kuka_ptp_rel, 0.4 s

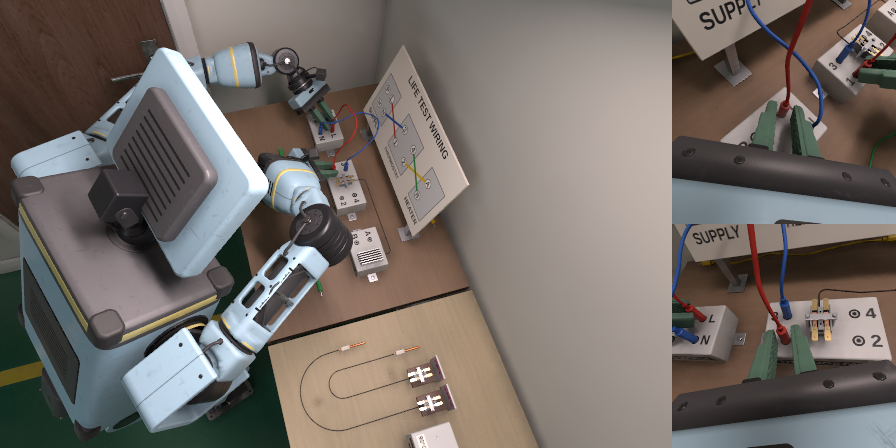R joints 132 -7 -121 88 -129 76 119, 604 51 66, 81 -13 -57, -16 -99 0, 18. L joints 110 34 -85 56 -52 60 -68, 692 175 72, 19 -73 -65, -97 -25 -1, 18. Torso joints 391. Base. Camera 152 -481 1169, 30 32 -90, 79 -61 4

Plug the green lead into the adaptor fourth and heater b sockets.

R: PTP_REL {A1 1.46, A2 -0.02, A3 1.34, A4 2.79, A5 1.10, A6 2.62, A7 1.24}
L: PTP_REL {A1 0.89, A2 1.25, A3 0.24, A4 0.90, A5 0.04, A6 0.99, A7 0.48}
L: GRIP(17.0)
